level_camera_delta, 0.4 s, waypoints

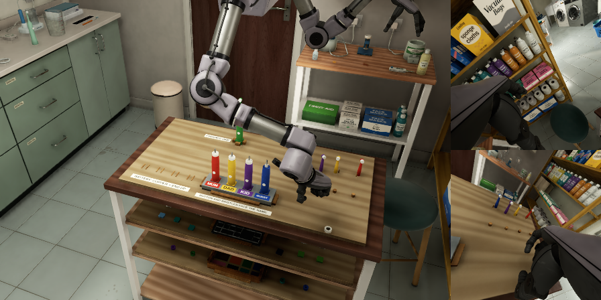R 269 836 921, 2 100 3, 80 -3 61, 21, tips 15 22 108, 23 71 109, 5 44 74, -11 40 66, -27 38 59. L 683 492 1490, 0 100 0, -94 0 34, 96, tips 15 12 123, 26 -105 124, 5 -106 125, -16 -106 122, -40 -102 103. Base. Camera 953, 0 58 82, 100 0 0

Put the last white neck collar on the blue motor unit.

R566571449498554501501t500500500i500500500m500500500r500500500l501500499 L500500500500500500500 B500500500
